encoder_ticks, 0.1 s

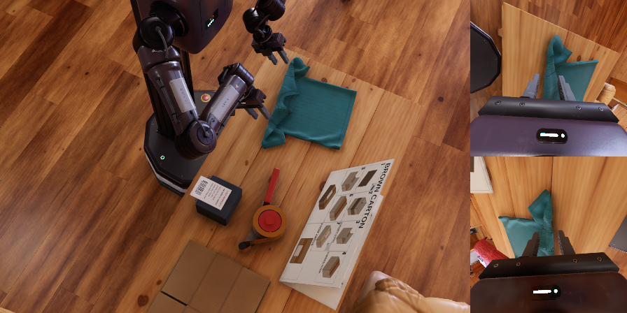R joints 66 36 -109 127 -59 -65 65, 343 -64 75, 51 11 -85, -83 -18 -52, 38. L joints 41 60 -96 137 -43 -81 55, 289 173 74, 51 11 -85, 83 18 52, 38. Torso joints 775. Base. Camera 713 -864 1624, -21 36 -91, 86 51 0
2802,2452,809,3492,1382,1306,2784,38,2520,2728,958,3611,1561,1121,2679,38,775,0,0,2048

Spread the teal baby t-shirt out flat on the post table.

2765,2447,884,3487,1268,1331,2835,41,2306,2756,1185,3632,1632,1131,2500,41,775,0,0,2048
